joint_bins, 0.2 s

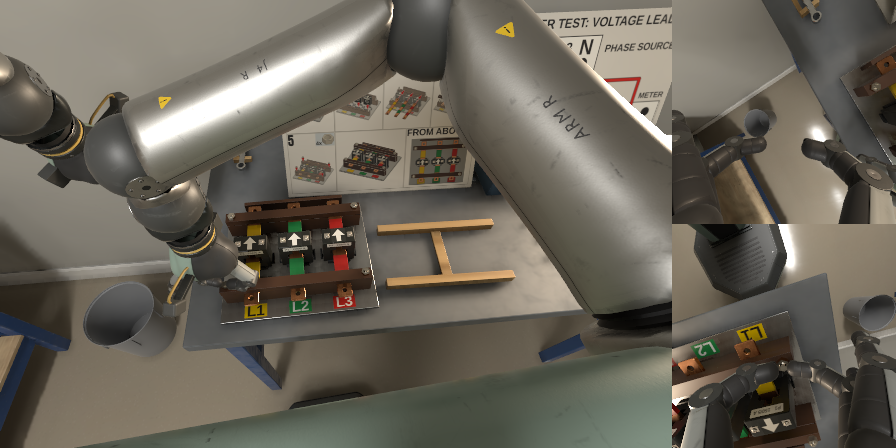R joints 104 -12 -105 96 -70 12 124, 378 141 69, -1 1 -100, 28 96 0, 8, tips 0 -15 129, 23 80 145, 0 11 132, -23 80 144. L joints 130 51 -127 121 -67 -1 -154, 540 279 172, 34 3 -94, -60 -77 -24, 35, tips 0 27 129, 23 -103 129, 0 -25 130, -23 -101 131. Torso joints 727. Base. Head -9 56. Camera 126 -8 591, 55 -9 -83, -16 -99 0

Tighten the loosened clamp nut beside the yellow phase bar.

143 138 133 143 130 135 133 21 128 127 128 128 128 128 128 128 128 128 128 128 128 128 128 128 128 129 128 70 128 128 128 128 128 128 128 128 128 128 128 128 127 128 128 128 128 128
